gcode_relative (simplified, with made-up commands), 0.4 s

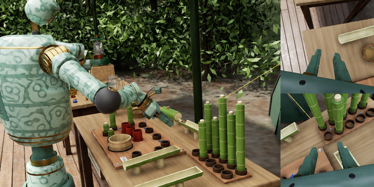R 454 -407 179, 62 -37 -69, -52 -85 -2, 45. L 426 389 288, 30 37 -88, 79 -62 1, 28. Base. Camera -402 -1567 660, 51 83 -23, 84 -54 -8

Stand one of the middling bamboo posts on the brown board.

T1 G91 G1 X35.9 Y-71.5 Z-27.0 A0.1 B0.3 C-3.7 S44.8
T2 G91 G1 X0.0 Y-0.3 Z0.1
